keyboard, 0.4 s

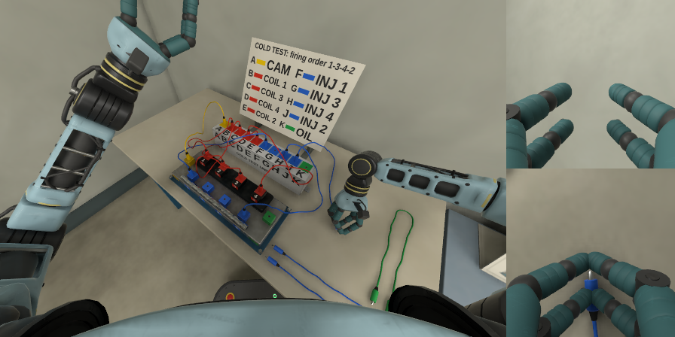R 285 548 187, -8 89 -46, -98 1 18, 0, tips 18 -6 130, 19 4 131, -19 7 130, -19 -5 130. L -119 38 374, 65 -60 46, 60 78 18, 30, tips 19 23 131, 19 -24 131, -19 -24 131, -19 23 131. Base. Head -2 52. Camera 1400, 0 79 61, 100 0 0

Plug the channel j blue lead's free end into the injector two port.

R> a8 s15 i1 e15 thumb 1 2 -2 index 0 -4 -4 middle 0 -4 -4 ring 0 4 -4
